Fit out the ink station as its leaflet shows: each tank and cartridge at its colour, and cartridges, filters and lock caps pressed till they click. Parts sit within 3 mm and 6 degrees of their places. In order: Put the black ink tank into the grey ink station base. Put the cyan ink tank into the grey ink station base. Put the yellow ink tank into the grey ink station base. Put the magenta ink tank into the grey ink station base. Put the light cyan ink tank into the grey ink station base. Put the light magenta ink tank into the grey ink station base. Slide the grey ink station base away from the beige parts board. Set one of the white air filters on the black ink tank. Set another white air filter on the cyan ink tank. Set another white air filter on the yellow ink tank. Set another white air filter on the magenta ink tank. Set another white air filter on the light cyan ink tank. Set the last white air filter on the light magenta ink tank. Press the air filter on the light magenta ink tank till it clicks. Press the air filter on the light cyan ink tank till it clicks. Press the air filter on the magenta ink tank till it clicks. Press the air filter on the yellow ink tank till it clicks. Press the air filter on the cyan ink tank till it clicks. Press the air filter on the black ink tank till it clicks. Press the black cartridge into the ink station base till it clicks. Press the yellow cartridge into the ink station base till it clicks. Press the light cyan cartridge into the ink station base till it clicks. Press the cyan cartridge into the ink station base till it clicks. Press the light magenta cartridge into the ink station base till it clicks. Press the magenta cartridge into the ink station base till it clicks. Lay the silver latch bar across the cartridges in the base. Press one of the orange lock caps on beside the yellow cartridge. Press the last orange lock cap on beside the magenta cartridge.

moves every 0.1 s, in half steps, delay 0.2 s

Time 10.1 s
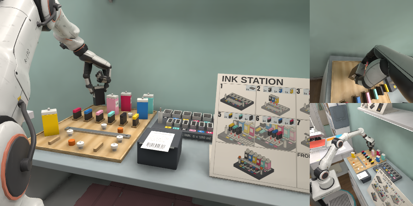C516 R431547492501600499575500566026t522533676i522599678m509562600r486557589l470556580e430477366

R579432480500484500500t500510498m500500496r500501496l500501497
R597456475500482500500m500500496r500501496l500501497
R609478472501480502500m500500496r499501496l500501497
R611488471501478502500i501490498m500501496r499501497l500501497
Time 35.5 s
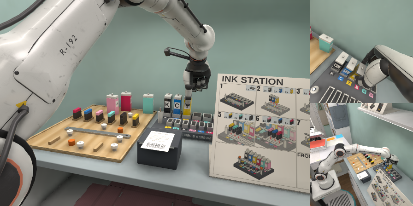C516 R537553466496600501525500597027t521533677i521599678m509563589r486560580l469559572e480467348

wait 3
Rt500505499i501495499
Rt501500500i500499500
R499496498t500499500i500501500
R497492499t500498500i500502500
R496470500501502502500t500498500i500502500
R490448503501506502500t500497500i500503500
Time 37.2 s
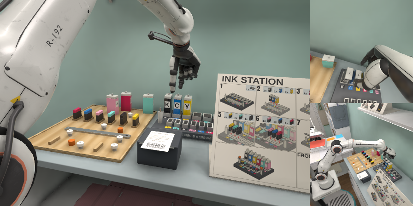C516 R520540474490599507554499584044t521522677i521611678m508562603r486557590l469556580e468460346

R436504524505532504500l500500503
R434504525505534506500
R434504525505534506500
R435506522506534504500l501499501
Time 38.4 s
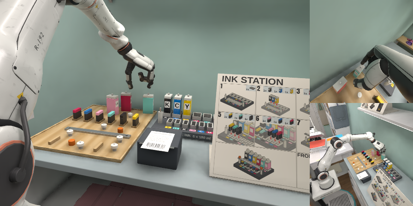C516 R478543492494595530598499520044t521521677i521611678m509562605r486557594l470555585e446468360

R446508518505526502500
R458508515504520500500
R473510509503514501500
R487512505501508502500
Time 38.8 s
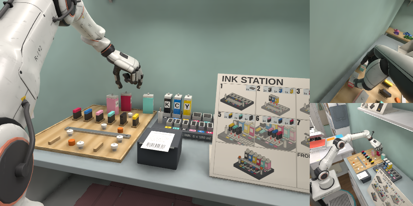C516 R465545497502593536600499498044t521521677i521611678m509562605r486557594l470555585e438478368

hold
hold
hold
hold
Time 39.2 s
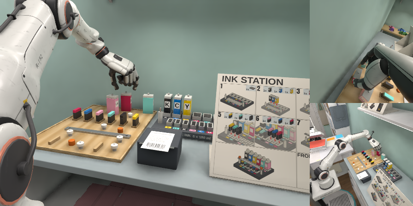C516 R462547498503593536600499492044t521521677i521611678m509562605r486557594l470555585e437481370

hold
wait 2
R504498495
hold
hold
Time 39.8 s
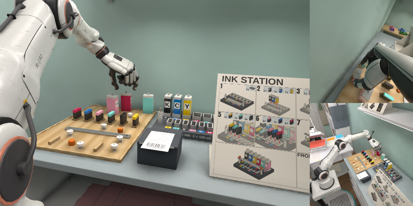C516 R462547498503593536600500493044t521521677i521611678m509562605r486557594l470555585e437481370

hold
R501512497t500504500i500497500
R501526497500502500500t500506500i500495500
R503538496t500506500i500495500
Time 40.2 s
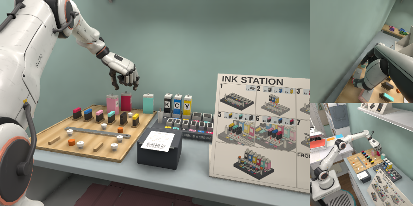C516 R463548498503593536600500493043t521522677i521611678m509562605r486557594l470555585e437480370

R503538496t500505500i500495500
R502536495t500505500i500494500
R500530496t500505500i500494500
R501518497t500505500i500494500
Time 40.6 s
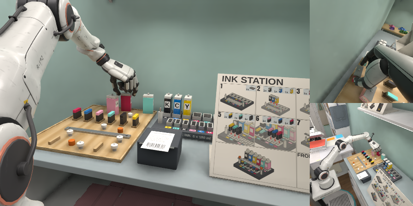C516 R463556498503593536600500492034t521528677i521605678m509562605r486557594l470555585e437482371

R501510497t500505500i500494500
Rt500501500i500498500
R503496496t500504499i500495499m500500499r500500499l500501499
R509474495500496500500t500508498i501492498m500500496r500500496l501501497
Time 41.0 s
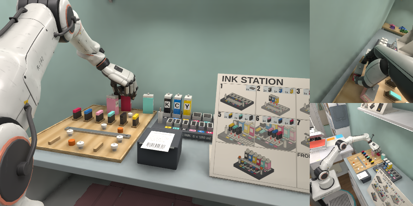C516 R463559498503593536600499492028t521532677i521600679m509562605r486557594l470555585e437483372

R517448494500494500500t500511498i501490498m500499495l501501496
R531422486500486500500t501510498m500500495r500500496l501501496
R544414480500480500500t501511498i501490498m500500495r500500496l501501496
R555408476501476502500m500500496r500500496
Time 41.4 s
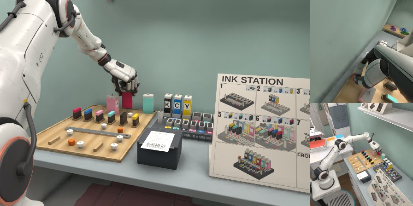C516 R465552497502593536600499495027t521532677i522599678m509561601r486557590l470556581e438480370

R562412475501474502500m500500496r500501496l500501497
R570426471500470500500m500500496r500501496l500500497
R578446467500466500500
R584462466501464502500m500500496r499501496l500501497
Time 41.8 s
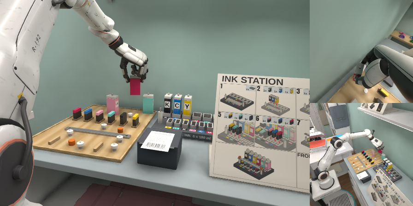C516 R477534493495593536599500514026t521533677i521599678m509562596r486557586l470558577e445466359

R582474467501464502500
R582480467500464500500m500501497r499501497l500501497
R579482466502466499500m500502498r500502498l500501498
R576482468503468501500
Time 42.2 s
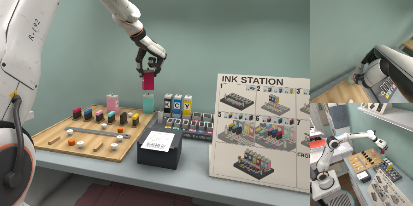C516 R493527486485593532591500541026t521533677i521599678m509562591r486558581l469559574e454457347

R569484472503470501500
R565486474503472501500r499502499
R562488475501474502500
R562490475500472500500
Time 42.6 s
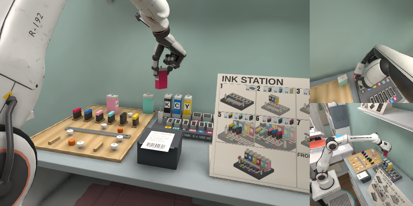C516 R508524479478593528578499562027t521533677i521599678m509564589r486560580l469559572e461455341

R563492475500472500500
R569494472501470502500
R571498473501468502500
R577500470501464502500
